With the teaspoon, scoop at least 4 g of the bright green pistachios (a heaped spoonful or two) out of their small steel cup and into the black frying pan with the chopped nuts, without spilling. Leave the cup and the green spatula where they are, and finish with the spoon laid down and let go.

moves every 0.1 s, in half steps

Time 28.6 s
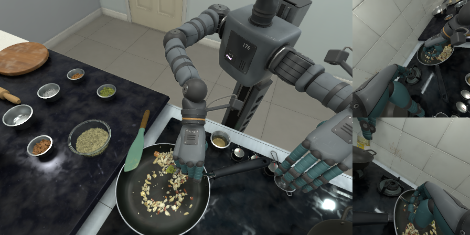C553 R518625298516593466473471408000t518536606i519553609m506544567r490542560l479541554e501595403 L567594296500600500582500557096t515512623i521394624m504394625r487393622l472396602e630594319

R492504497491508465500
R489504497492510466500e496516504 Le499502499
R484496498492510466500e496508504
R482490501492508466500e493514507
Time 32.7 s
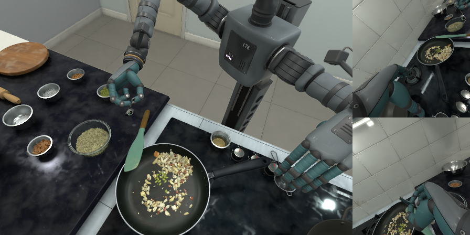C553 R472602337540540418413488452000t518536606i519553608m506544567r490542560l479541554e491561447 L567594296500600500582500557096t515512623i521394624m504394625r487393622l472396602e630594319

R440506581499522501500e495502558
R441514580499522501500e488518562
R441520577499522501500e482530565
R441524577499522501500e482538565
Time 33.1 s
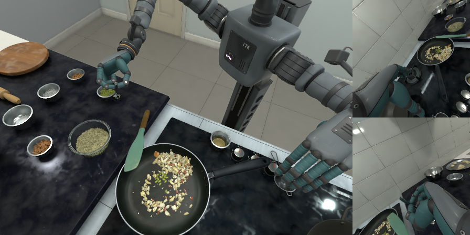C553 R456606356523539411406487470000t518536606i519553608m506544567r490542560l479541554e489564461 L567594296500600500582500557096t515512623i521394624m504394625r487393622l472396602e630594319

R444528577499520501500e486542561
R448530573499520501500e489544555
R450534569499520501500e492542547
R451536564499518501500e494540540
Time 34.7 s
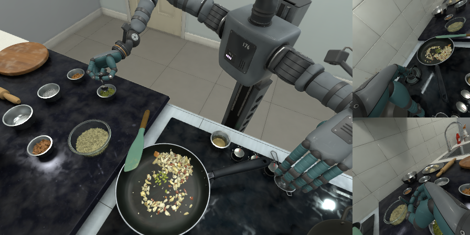C553 R437622381505538408402486489000t518536606i519553608m506544567r490542560l479541554e486584482 L567594296500600500582500557096t515512623i521394624m504394625r487393622l472396602e630594319

R506496506500484500500
R507498504499484499500
R510498499499484499500
R508498503500484500500
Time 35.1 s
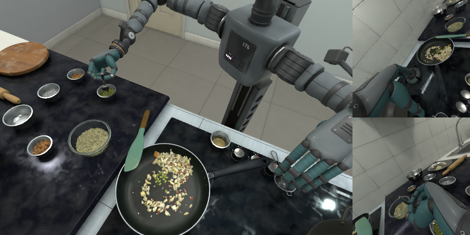C553 R438622381516538409403487478000t518536606i519553608m506544567r490542560l479541554e486592486 L567594296500600500582500557096t515512623i521394624m504394625r487393622l472396602e630594319

R504498507500488500500
R501496507500490500500e501558504 Le499498499
R504494504500488500500e503560500
R501498510500488500500
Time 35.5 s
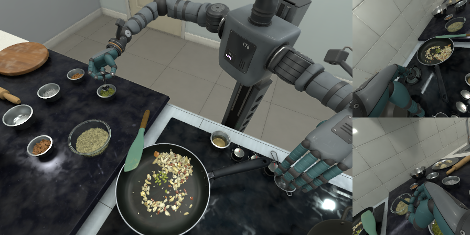C553 R439622382524539411406487469000t518536606i519553608m506544567r490542560l479541554e487605488 L567594296500600500582500557096t515512623i521394624m504394625r487393622l472396602e630594319

R504496507500488500500
R507494504499486499500
R508496506499476499500
R510500507499468499500
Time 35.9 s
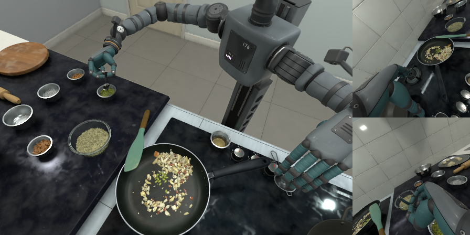C553 R441622384539538416412488454000t518536606i519553608m506544567r490542560l479541554e487611487 L567594296500600500582500557096t515512623i521394624m504394625r487393622l472396602e630594319

R510502507499466499500
R511502509500466500500
R511502509501470499500
R508500506501478499500
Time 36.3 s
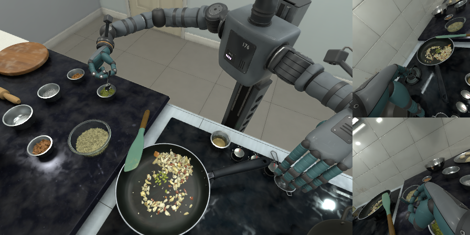C553 R443622385558538428425489435000t518536606i519553608m506544567r490542560l479541554e484614480 L566594296500600500582500557096t515512623i521394624m504394625r487393622l472396602e630594319

R504500504
hold
hold
hold
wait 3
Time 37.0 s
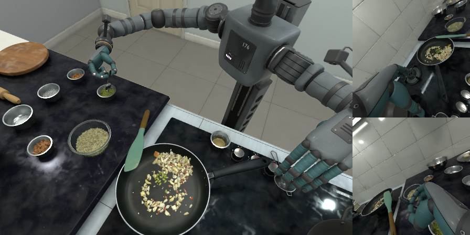C553 R443622386559538429427489433000t518536606i519553608m506544567r490542560l479541554e483614478 L567594296500600500582500557096t515512623i521394624m504394625r487393622l472396602e630594319

R501500499
hold
hold
hold
R503504503500498500500
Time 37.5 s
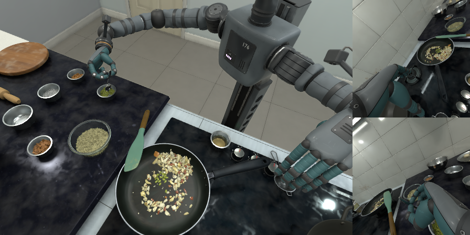C553 R443623385559538429427489433000t518536606i519553608m506544567r490542560l479541554e483615478 L567594296500600500582500557096t515512623i521394624m504394625r487393622l472396602e630594319

R504510501501498499500
R504518501501498499500
R504524501
R503524500
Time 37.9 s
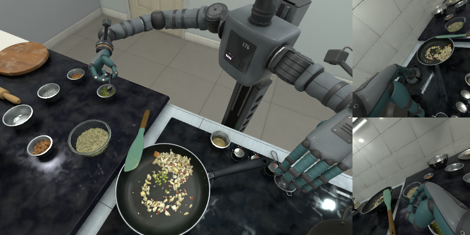C553 R444626385561538430428490432000t518536606i519553608m506544567r490542560l479541554e483616477 L567594296500600500582500557096t515512623i521394624m504394625r487393622l472396602e630594319

R503524500
R504522501501500501500
R506520500504500504500
R509518497511500514500
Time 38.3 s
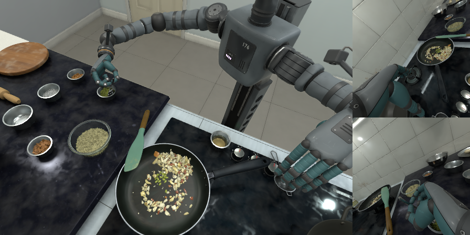C553 R444631385560540431428490432000t518536606i519553608m506544567r490542560l479541554e484618477 L567594296500600500582500557096t515512623i521394624m504394625r487393622l472396602e630594319

R510518496518500524500t499504499i501494496m500501499r500500499l500500499
R511514494519500529500m500501498r500501498
R510514496521500530500t499505498i501493495m500500497l500501498
R509514497521500530500
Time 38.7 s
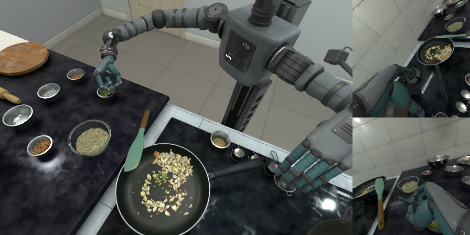C553 R446636384550561438430486430000t517536606i519553608m506545566r490542558l478541553e484615479 L567594296500600500582500557096t515512623i521394624m504394625r487393622l472396602e630594319

R507516499519500529500m500500498r500501498l500501498
R504518501518500527500
R501518501518500527500e499478504
R500518503518500527500e496482499
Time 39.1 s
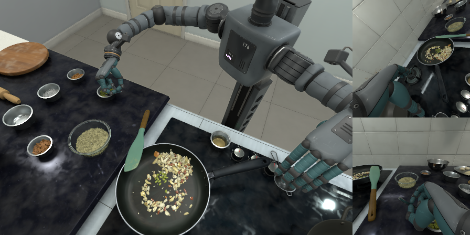C553 R446640384537576447433482428000t517536606i519553608m506544564r490543556l478542551e484611480 L567594296500600500582500557096t515512623i521394624m504394625r487393622l472396602e630594319

R499516504517500526500e497490497
R499516504515500521500e499492499
R497514506514500520500
R500512503515500521500
